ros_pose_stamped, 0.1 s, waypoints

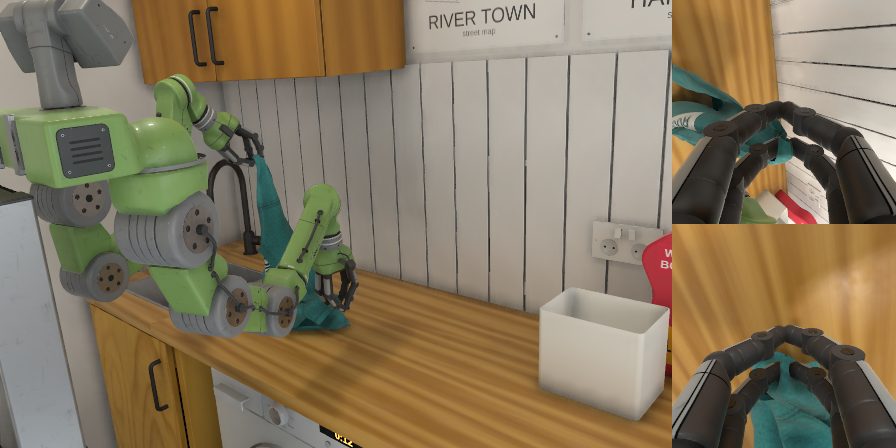R 580 4 1005, 13 2 -99, -98 18 -13, 0, tips 18 -4 147, 18 6 148, -18 11 147, -18 -6 148. L 556 266 1336, 73 -3 -69, 68 -6 73, 0, tips 18 3 147, 18 -6 149, -18 -5 148, -18 10 148. Base. Camera -300 -1005 1567, 64 72 -27, 74 -67 -8
right_pose: {position: {x: 0.5795, y: 0.0041, z: 1.0049}, orientation: {x: -0.639, y: 0.766, z: -0.036, w: 0.057}}
right_gripper: {position: 0.0000}
right_thumb: {thumb_x: 0.0184, thumb_y: -0.0037, thumb_z: 0.1472}
right_index: {index_x: 0.0184, index_y: 0.0056, index_z: 0.1480}
right_middle: {middle_x: -0.0184, middle_y: 0.0107, middle_z: 0.1474}
right_ring: {ring_x: -0.0184, ring_y: -0.0058, ring_z: 0.1482}
left_pose: {position: {x: 0.5558, y: 0.2665, z: 1.3363}, orientation: {x: 0.674, y: 0.623, z: 0.279, w: 0.282}}
left_gripper: {position: 0.0000}
left_thumb: {thumb_x: 0.0184, thumb_y: 0.0030, thumb_z: 0.1473}
left_index: {index_x: 0.0184, index_y: -0.0061, index_z: 0.1485}
left_middle: {middle_x: -0.0184, middle_y: -0.0051, middle_z: 0.1477}
left_ring: {ring_x: -0.0184, ring_y: 0.0098, ring_z: 0.1479}
base: {forward: 0.0000, left: 0.0000, turn_left: 0.000}

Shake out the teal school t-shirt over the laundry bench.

right_pose: {position: {x: 0.5815, y: -0.0490, z: 1.0470}, orientation: {x: -0.651, y: 0.751, z: -0.060, w: 0.096}}
right_thumb: {thumb_x: 0.0184, thumb_y: 0.0230, thumb_z: 0.1304}
right_index: {index_x: 0.0184, index_y: -0.0332, index_z: 0.1211}
right_middle: {middle_x: -0.0184, middle_y: -0.0272, middle_z: 0.1235}
right_ring: {ring_x: -0.0184, ring_y: 0.0335, ring_z: 0.1213}
left_pose: {position: {x: 0.5555, y: 0.2706, z: 1.3463}, orientation: {x: 0.669, y: 0.626, z: 0.280, w: 0.285}}
left_gripper: {position: 0.0005}
left_thumb: {thumb_x: 0.0184, thumb_y: -0.0238, thumb_z: 0.1308}
left_index: {index_x: 0.0184, index_y: 0.0338, index_z: 0.1207}
left_middle: {middle_x: -0.0184, middle_y: 0.0321, middle_z: 0.1215}
left_ring: {ring_x: -0.0184, ring_y: -0.0278, ring_z: 0.1233}
base: {forward: 0.0001, left: 0.0002, turn_left: 0.000}
